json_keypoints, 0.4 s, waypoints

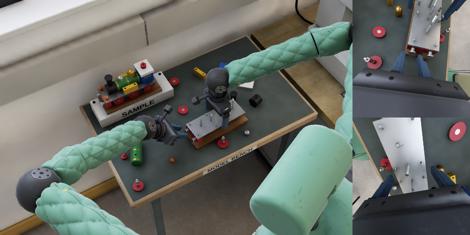R 650 -352 82, 1 0 -100, 98 -18 1, 98. L 700 -214 60, -12 -70 -71, -98 17 0, 31. Base. Camera -73 438 1552, 45 -37 -81, -67 -74 -4
{"right": {"points": [649.7, -351.3, 201.6, 592.2, -341.1, 81.3, 708.5, -362.1, 81.9]}, "left": {"points": [714.7, -130.4, 144.3, 674.9, -209.6, 59.6, 724.9, -218.5, 59.6]}, "base": [0.0, 0.0, 0.000]}

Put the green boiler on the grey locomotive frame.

{"right": {"points": [651.8, -342.0, 256.2, 614.8, -337.3, 136.0, 690.0, -346.5, 136.4]}, "left": {"points": [686.9, -84.7, 185.0, 647.3, -147.2, 87.1, 696.3, -160.5, 89.0]}}
